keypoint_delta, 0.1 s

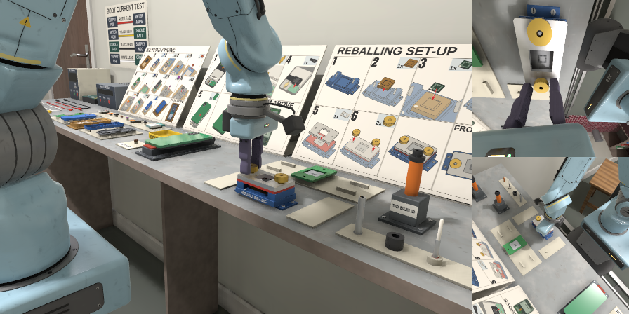R 23 184 595, 0 100 0, -51 0 -86, 29. Camera 237, 0 27 96, 100 -2 0

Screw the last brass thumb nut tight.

R507500498478500506520500493
